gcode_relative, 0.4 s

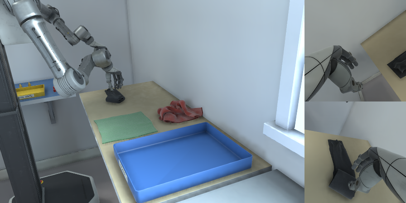R 467 -13 83, -1 -2 -100, 73 68 -2, 36, tips 14 25 134, 25 77 135, 6 77 136, -11 77 131. L 476 306 178, 0 0 -100, -100 2 0, 50, tips 13 -17 134, 25 -84 135, 6 -84 136, -11 -84 131. Base. Camera 153 -1498 571, 32 87 -37, 93 -37 -6

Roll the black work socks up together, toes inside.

T1 G91 G1 X-3.8 Y-3.9 Z-3.2 A8.5 B-8.8 C-3.1 S35.8
T2 G91 G1 X-0.3 Y-0.2 Z0.2 A0.0 B0.0 C0.0 S50.0
